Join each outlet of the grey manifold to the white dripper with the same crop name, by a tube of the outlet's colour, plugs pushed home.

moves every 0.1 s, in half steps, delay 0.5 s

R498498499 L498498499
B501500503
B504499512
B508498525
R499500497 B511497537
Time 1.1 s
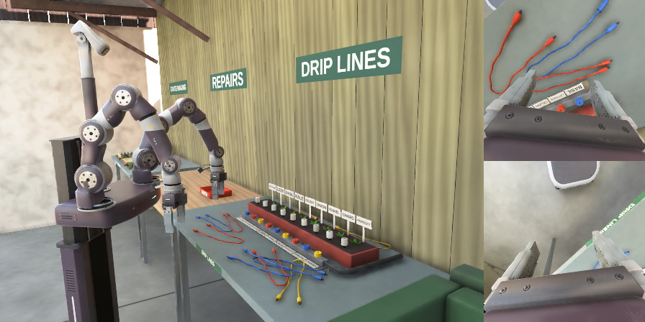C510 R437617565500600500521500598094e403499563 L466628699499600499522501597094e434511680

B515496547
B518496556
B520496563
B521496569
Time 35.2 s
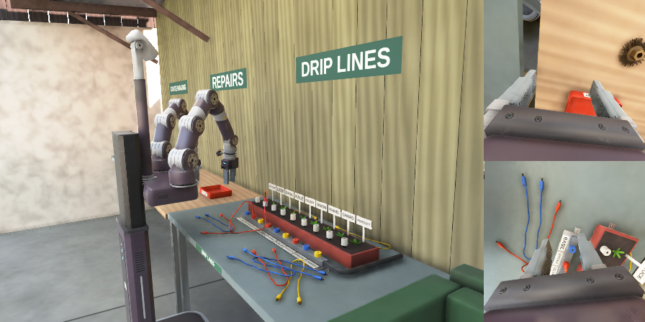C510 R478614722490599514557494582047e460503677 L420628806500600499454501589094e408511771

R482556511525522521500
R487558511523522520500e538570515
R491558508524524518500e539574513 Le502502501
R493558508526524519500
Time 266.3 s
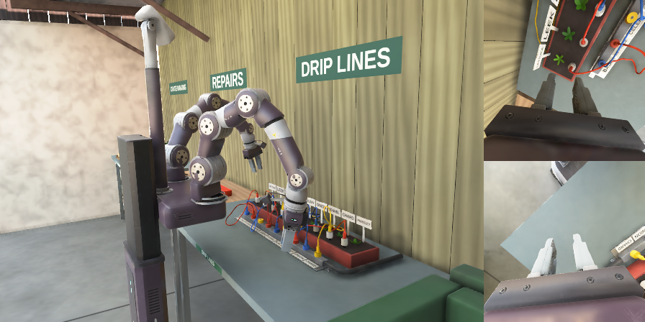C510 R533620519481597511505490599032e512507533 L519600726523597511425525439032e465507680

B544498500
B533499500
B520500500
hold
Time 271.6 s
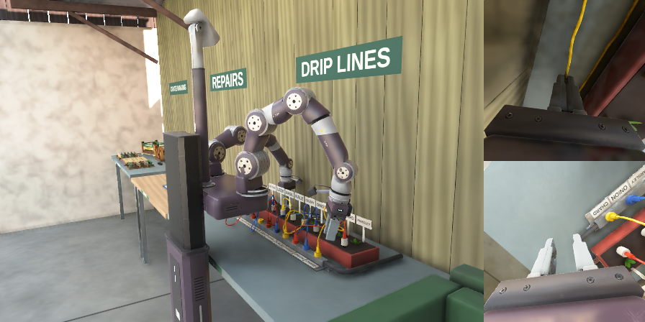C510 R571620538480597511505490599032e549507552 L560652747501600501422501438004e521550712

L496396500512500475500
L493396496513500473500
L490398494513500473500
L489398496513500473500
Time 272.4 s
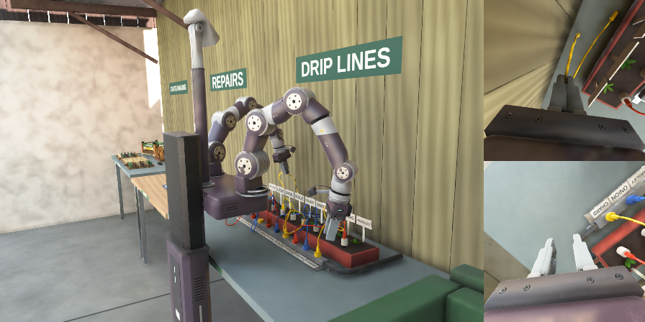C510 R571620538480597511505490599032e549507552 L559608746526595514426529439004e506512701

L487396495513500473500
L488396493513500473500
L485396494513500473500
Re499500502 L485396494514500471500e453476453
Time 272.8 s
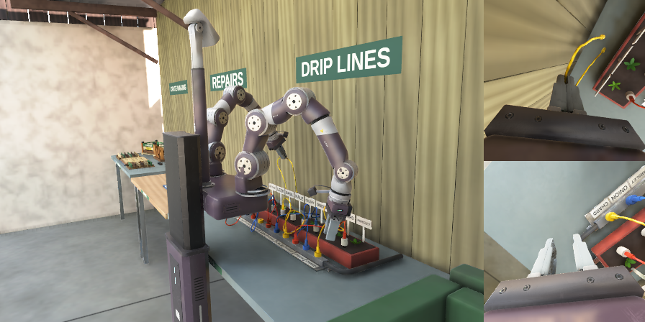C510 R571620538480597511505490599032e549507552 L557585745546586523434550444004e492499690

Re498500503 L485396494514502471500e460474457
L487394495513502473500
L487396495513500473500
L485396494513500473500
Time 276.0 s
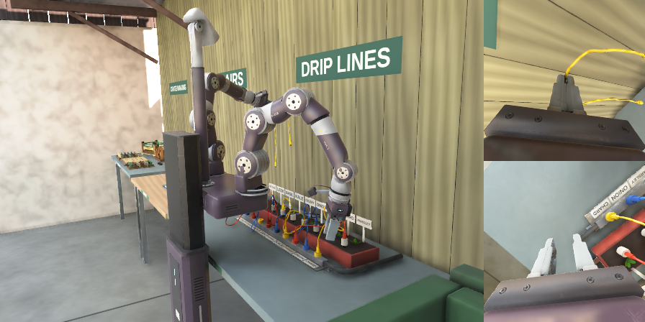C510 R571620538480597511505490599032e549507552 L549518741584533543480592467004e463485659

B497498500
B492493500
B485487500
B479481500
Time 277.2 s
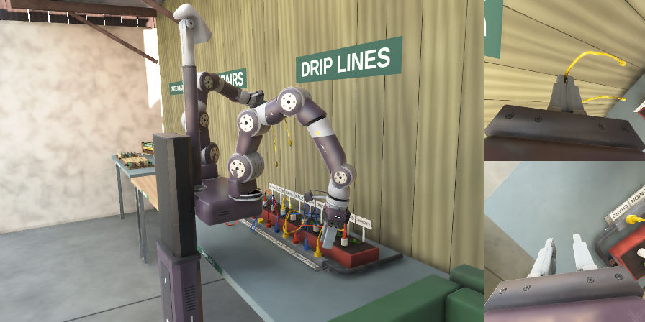C510 R564620519480597511505490599032e543507535 L542518722584533543480592467004e457485642

B450455501
B451456501
B452457500
B455460500
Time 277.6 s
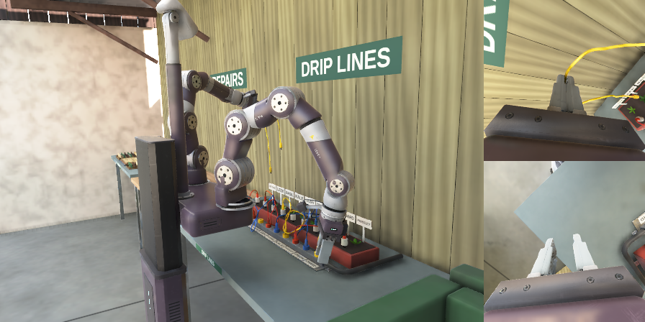C510 R555620493480597511505490599032e534507510 L532518696584533543480592467004e448485617

B459463500
B463467500
B468472500
B474477501
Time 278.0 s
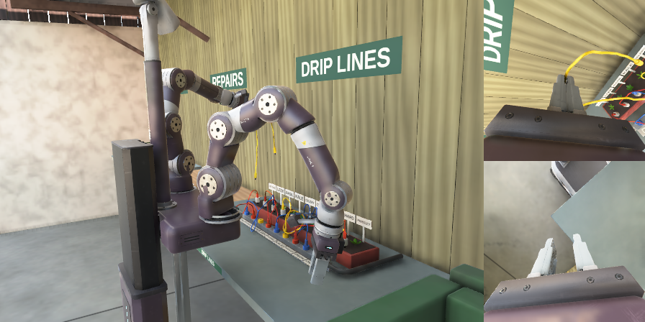C510 R545620465480597511504490599032e524507482 L522518668584533543480592467004e438485589

B480482501
B486487500
B492493500
hold
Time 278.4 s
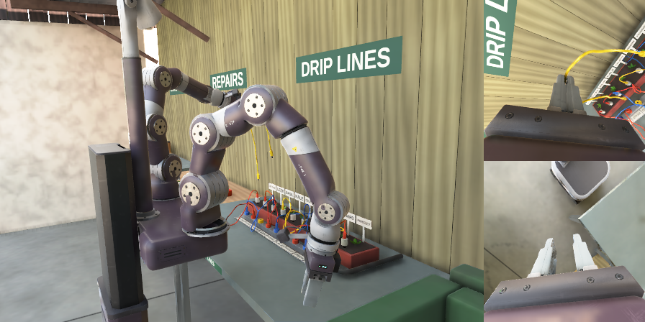C510 R537620442480597511504490599032e515507459 L514518645584533543481592467004e429485566

hold
hold
hold
hold
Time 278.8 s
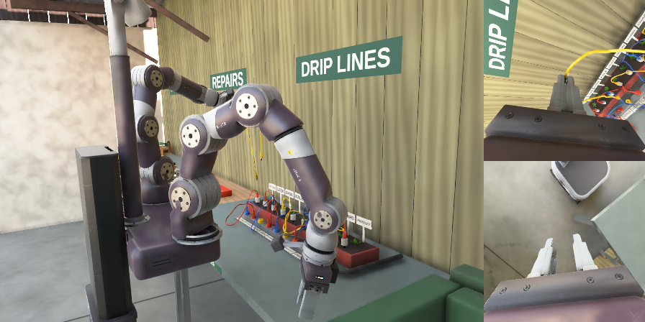C510 R533620432481597511504490599032e511507447 L510518635584533543481592467004e425485554

hold
hold
hold
hold
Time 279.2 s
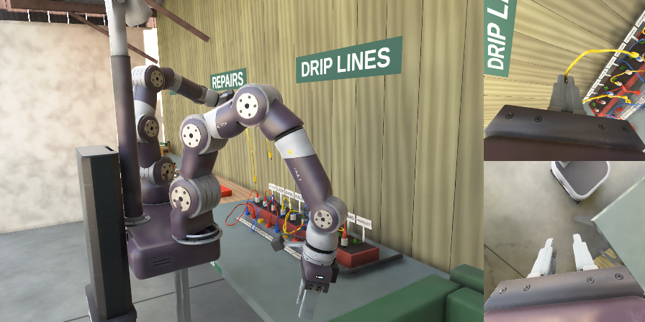C510 R533620433480597511504490599032e511507446 L510518636584533543480592467004e425485553

L501510491501500503500
L504524477499502506500
L509546457498504512500
L513564441499504518500
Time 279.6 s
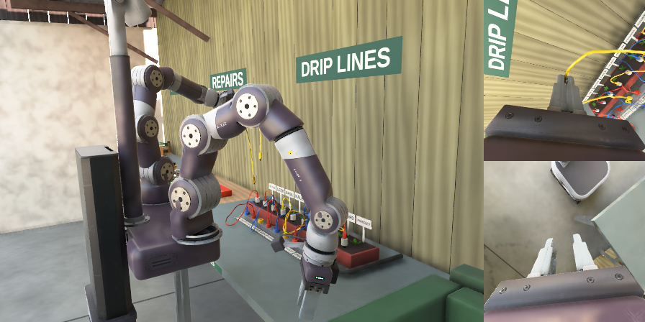C510 R533620432480597511504490599032e511507446 L510518635584533543481592467004e425485553

L516574431498506520500
L517578429497506521500
L517580429497506521500
L517580429498506520500
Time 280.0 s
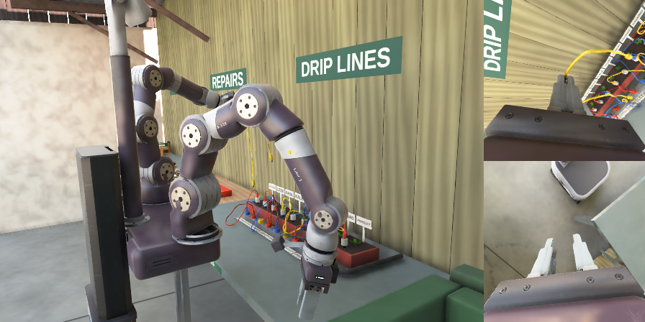C510 R533620432480597511504490599032e511507446 L511522632583536542477591467004e424485552

L517580429497506521500
L516580428497506521500
L515578430495506520500
L513574436496506519500
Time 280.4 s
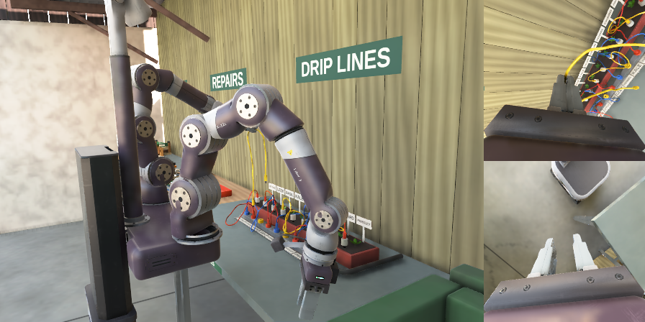C510 R533620432480597511504490599032e511507446 L515539616578549539462586467004e421484550

L509576457496506519500
L499578478495504518500
L487582506493502517500
L479584532493502517500
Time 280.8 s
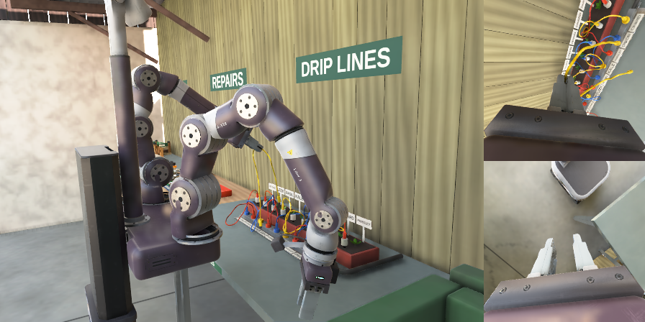C510 R533620432480597511504490599032e511507446 L519556600570562536447579468004e423485553

L474584545491500516500
L471584546491498516500
L471584546494500515500
L471584546494500515500
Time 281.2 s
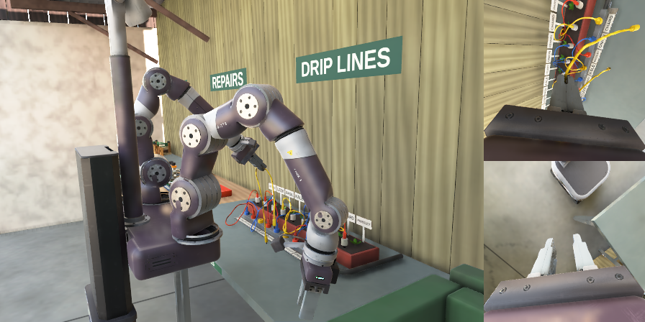C510 R533620432480597511504490599032e511507446 L520574592562572531435569467004e432487556

L471582546494500515500
L473582547493498517500
L473578547494498515500
L473572547495500513500
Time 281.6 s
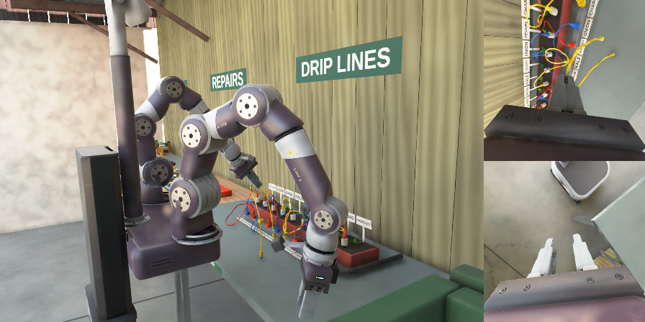C510 R533620432480597511504490599032e511507446 L515593601552581526427558463004e441494562

L473564547496500511500
L474560545498500508500
L474556545496498507500
L474554545496498507500
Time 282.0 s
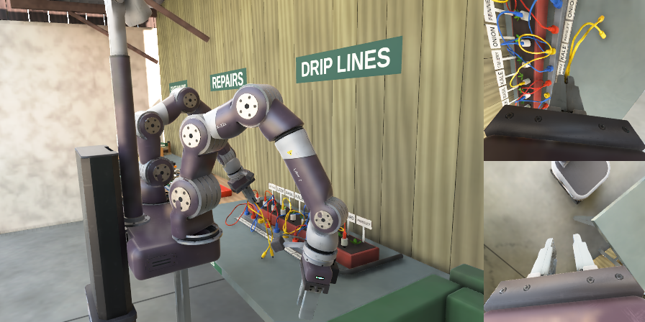C510 R533620432480597511504490599032e511507446 L509612610541589521421546460004e451503573

L474556545498500508500
L476554546498500508500
L476554546498500508500
L475556543498500508500
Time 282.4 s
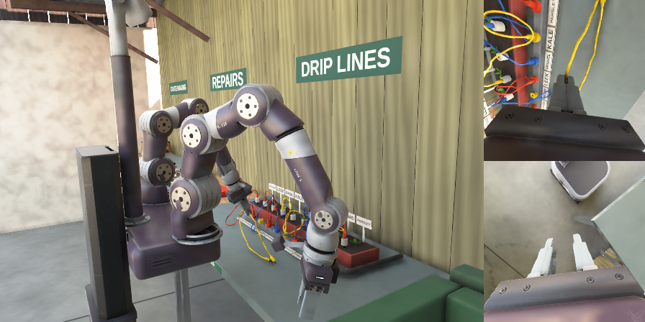C510 R533620433480597511504490599032e511507446 L503627620534592517417539459004e457513584

L477554544499500506500
L476554546499498506500
L474552545498498508500
L476550542498500508500
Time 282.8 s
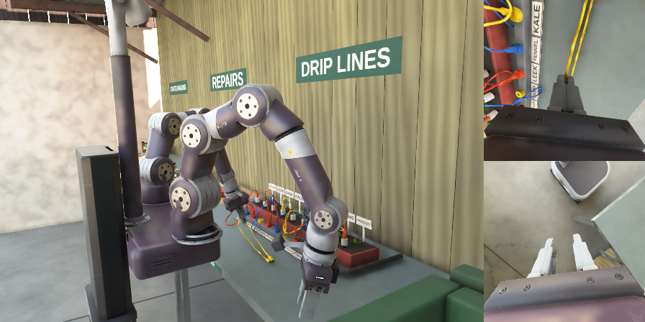C510 R533620433480597511504490599032e511507446 L498640630529595514415532458004e461522596

L482538531
L488524521501500503528
L494510510
hold
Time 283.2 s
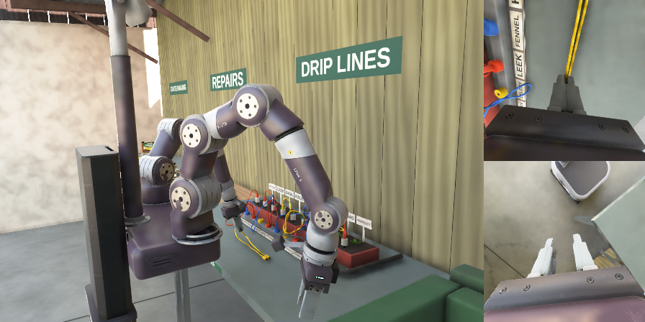C510 R533620433480597511504490599032e511507446 L493653639523597511414526456004e463532607

L499498502500500500500
L498496499
L498484499
L498468499
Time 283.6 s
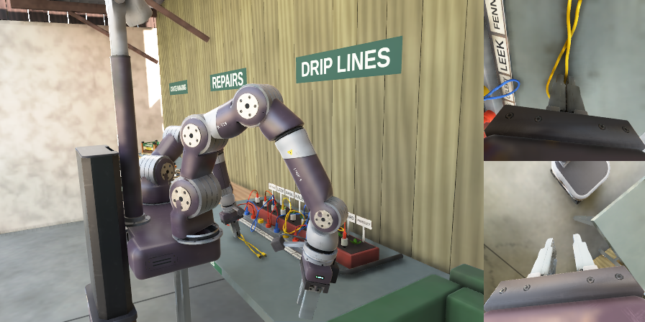C510 R533620433480597511504490599032e511507446 L490661645520598510413522456021e463540615

L498448499
L498430499
L498434496
L497450498
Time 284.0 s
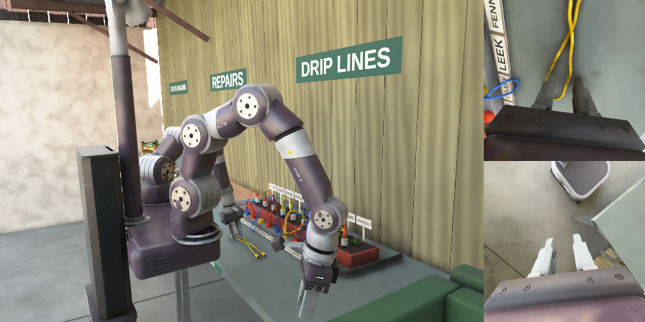C510 R533620433480597511504490599032e511507446 L490660645519598510413522456032e464540616

L498474499
L498492499
hold
hold
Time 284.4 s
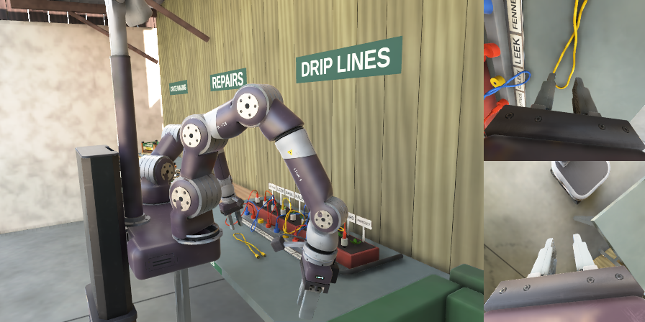C510 R533620433480597511504490599032e511507446 L490648645520597510413522456032e463530614

L499494490490502497500
L500492477480504495500
L503494454473504494500
L507496428469504494500
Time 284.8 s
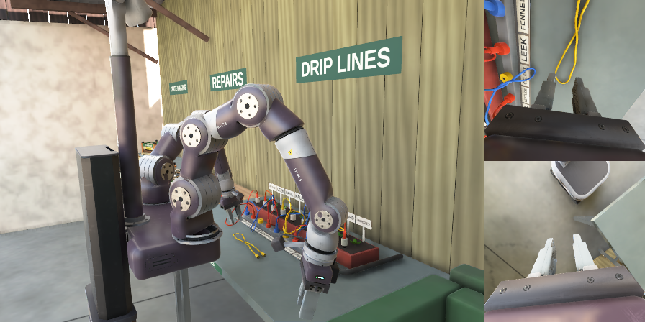C510 R533620433480597511504490599032e511507446 L490643645519598510413522456032e462525613

L510498406468504491500
L511500396470504492500
L512502394473504494500
L512504394473506494515
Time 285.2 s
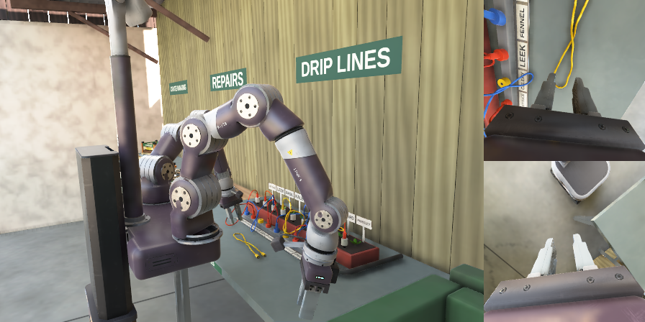C510 R533620433480597511504490599032e511507446 L490642642522598500412519456032e461524613

L511506396476504493500
L509508395476504493500
L509508395476504493500
L509510395474504492500
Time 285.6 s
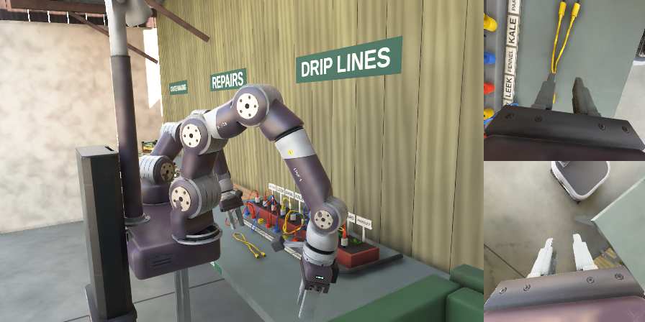C510 R533620433480597511504490599032e511507446 L493642621526594478412514454032e462524612

L509514395472504493500
L510516398472504493500
L508520410470506492500
L506524425468506491500
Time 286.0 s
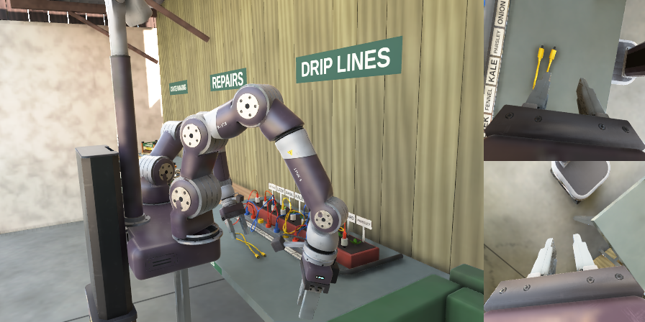C510 R533620433480597511504490599032e511507446 L496644598529587461411510455047e466526607

L503520451472504493500
L499516478478502494500
L497508494
L497502498497500498500
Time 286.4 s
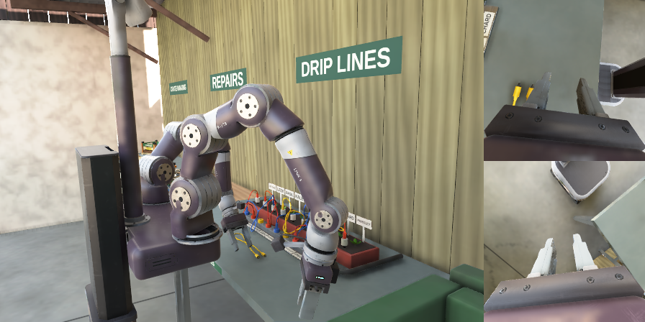C510 R533620432480597511504490599032e511507446 L498647576532576443410505457047e473533604

hold
hold
B501501500
B508504500
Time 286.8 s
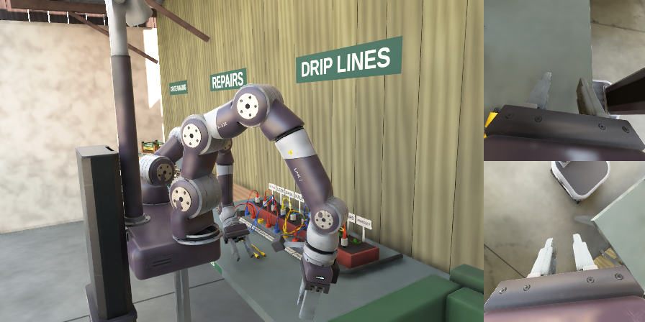C510 R533620433480597511504490599032e511507446 L499652567533562429409501458047e476545605

B520511500
B533519500
L504504509 B542525500
B545527501
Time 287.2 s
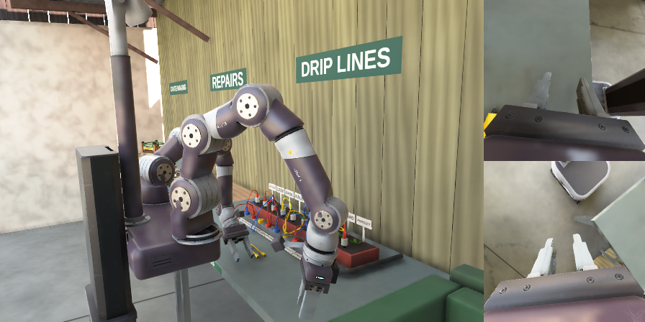C510 R533620432480597511504490599032e511507446 L499652567534562429409501458047e476546606

B543525501
B536520500
B525514500
B511506500
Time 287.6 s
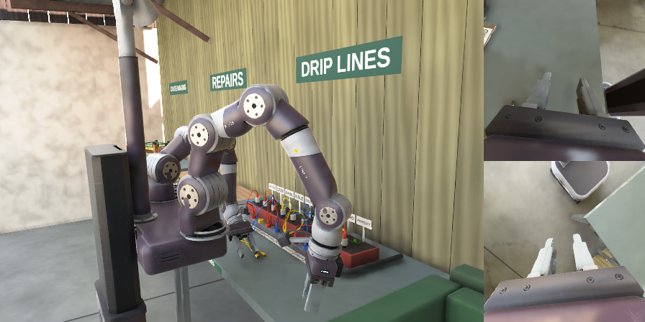C510 R539620442481597511504489599032e515507454 L505651576534562429409502458047e481547614

hold
hold
hold
hold
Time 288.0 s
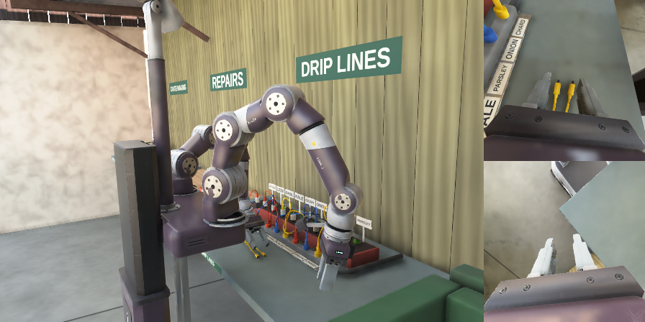C510 R551620461480597510504490599032e527507473 L517652596533562429409501458047e492546632

hold
hold
hold
hold
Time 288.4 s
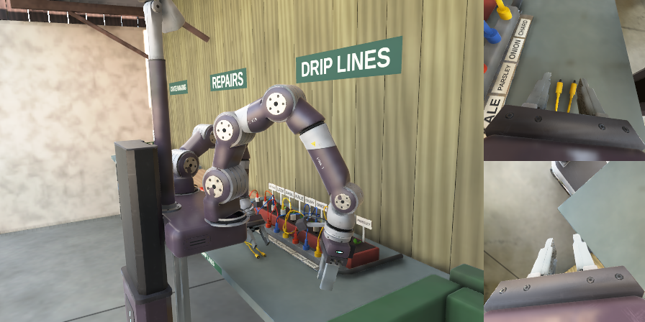C510 R550620461481597511504490599032e528507475 L516651595534562429409502458047e494546635

L501512498500500500476
L506528497
L505532499500502500500
L503528499
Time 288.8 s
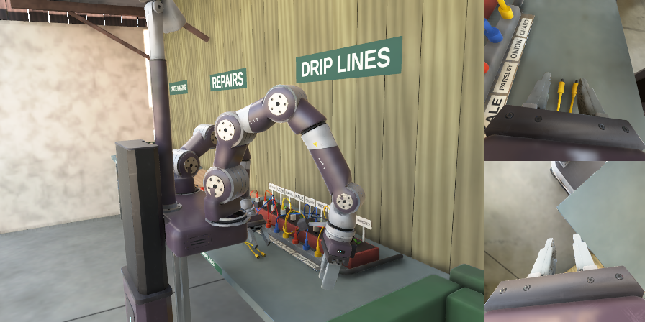C510 R551620462480597511504490599032e529507475 L517652596534562429409501458047e494547635

L500520500
L498514499
hold
L497500501
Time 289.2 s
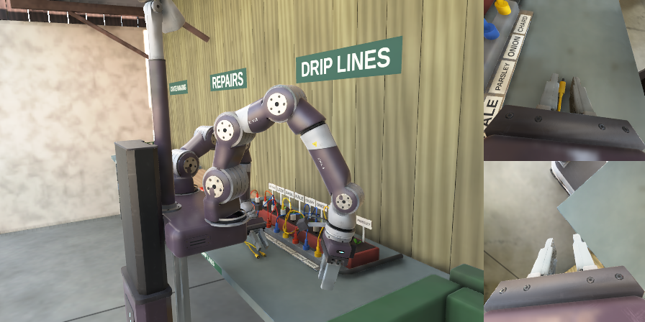C510 R551620462480597511504490599032e529507475 L518656595533562429409501459023e495550634

L497500501500500500477
hold
hold
hold
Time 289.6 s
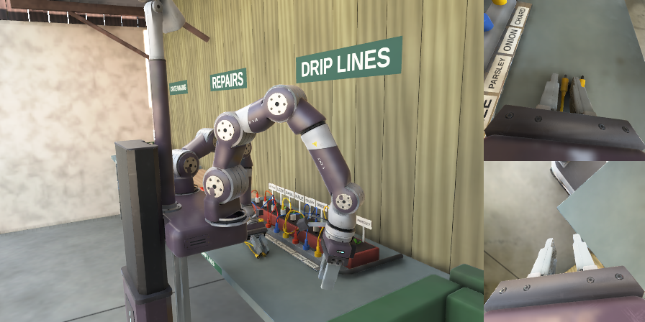C510 R551620462480597511504490599032e528507475 L518660595533562428409501459023e496555635

hold
hold
L496476500510504499500
L490454501522508499500
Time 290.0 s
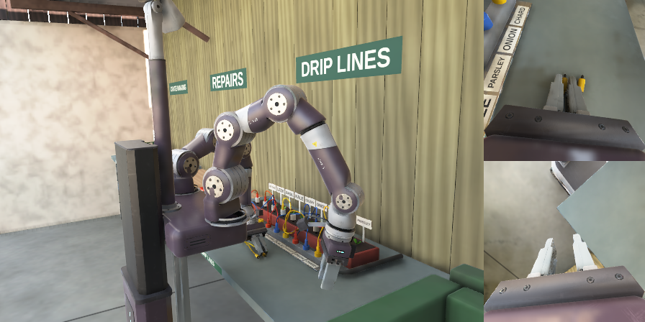C510 R551620462480597511504490599032e529507475 L518660595533562428409501459011e496555635

L479442504528510500500
L467438509531512502500
L460440518534514501500
L457444526534514501500
R499498502 L457450535534514501500
L455456543534516501500
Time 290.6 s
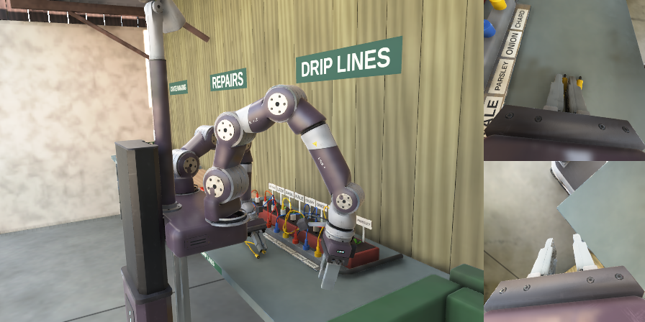C510 R551620462480597511504490599032e529507475 L518656596531567433408505462010e496547632

L459462552533514503500
L465466561535514504500
L471472571536514502500
L479476578536512502500
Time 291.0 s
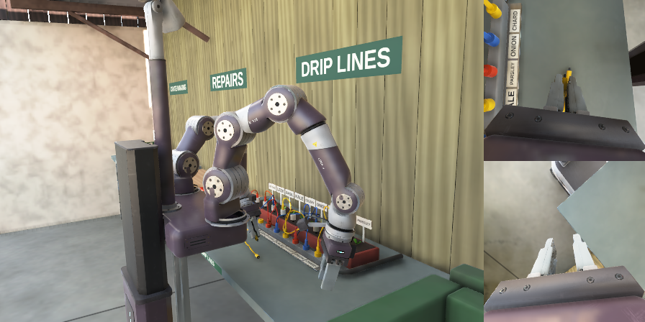C510 R551620462480597511504490599032e529507475 L510643600526582450405513473010e490526625

L488480585536512502500
L497486590536514502500
L505490595537514500500
L514494600537512500500
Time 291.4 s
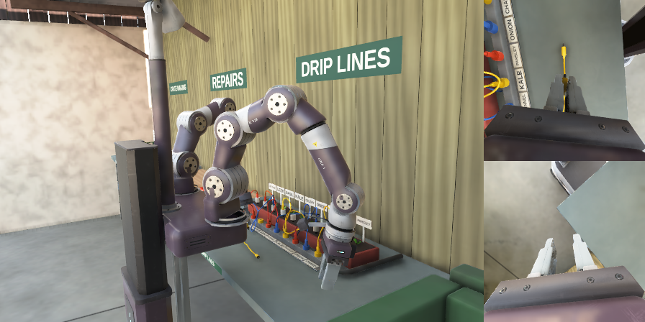C510 R551620462480597511504490599032e529507475 L501634611521593470402518487010e480512620

L521500600537512500500
L530504600537514500500
L536508599537514500500
L540512595537512500500
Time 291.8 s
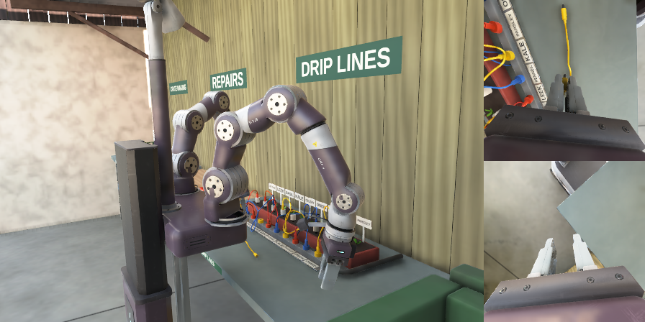C510 R551620462480597511504490599032e529507475 L499630628518598493402518502010e475506619

L543516587535512499500
L542522579535514499500
L537528567537514500500
L532530553537512500500e498580480
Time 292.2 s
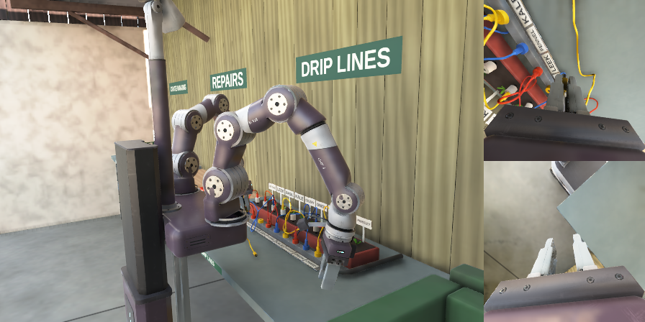C510 R551620462480597511504490599032e529507475 L503630650518597517403516517010e475510620

Re501498498 L523526532532510497500e494570478
L512520516523510497500
L506508506513506498500
hold
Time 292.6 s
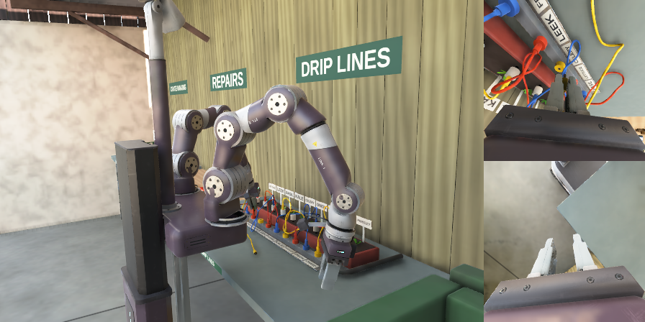C510 R551620462480597511504490599032e529507475 L512635669521590539405509530010e477522621

hold
hold
hold
L510502494
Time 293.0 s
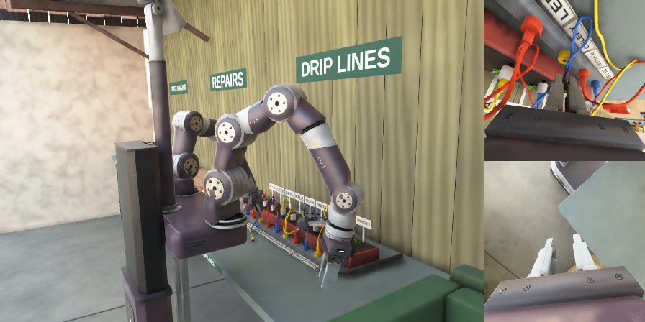C510 R551620462480597511504490599032e529507475 L518641677525579556408502539010e477536618

L524506486501500503500
L526514487
L517520491
L501520498
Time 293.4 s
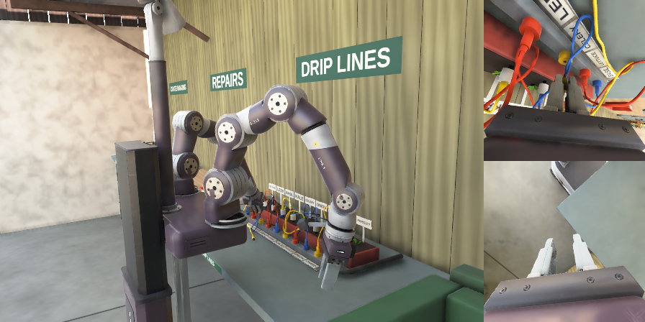C510 R551620462480597511504490599032e529507475 L518642677525578557408501539010e477537618

L486516504
L476506509
L474500508
L484498504
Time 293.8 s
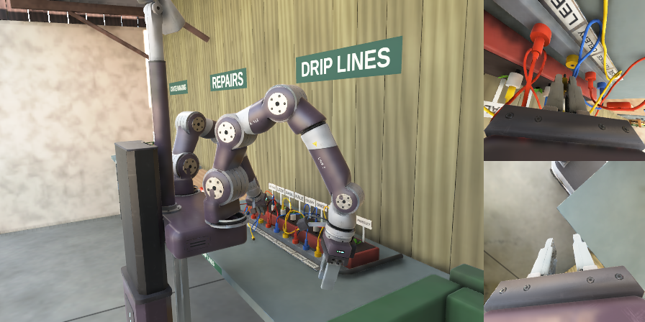C510 R551620462480597511504490599032e529507475 L522644675524578558408500539010e482538618

hold
hold
L497498501
hold
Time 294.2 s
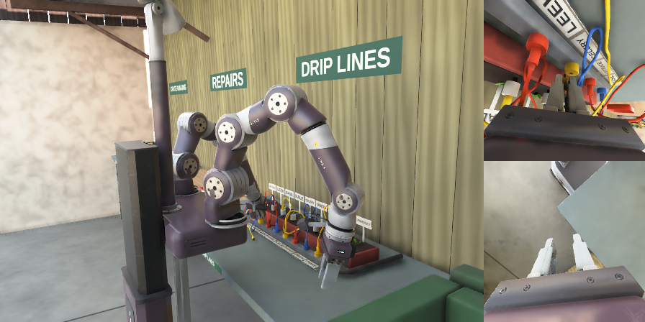C510 R551620462480597511504490599032e529507475 L520647676524578557408500539010e481542619

L497500501
L497502498
L498506499
L497508501
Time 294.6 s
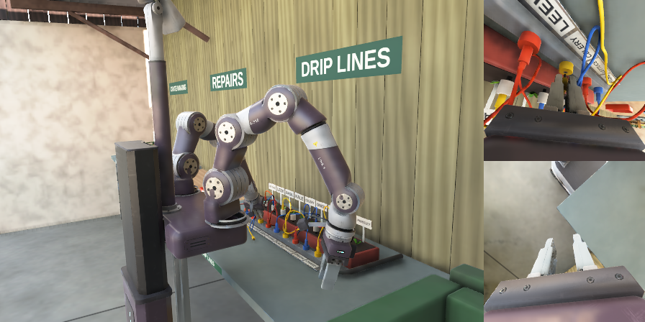C510 R551620462480597511504490599032e529507475 L519647676524578557408500539010e480541619

L497510501498500499500
L497512498497500501500
L495512497
hold
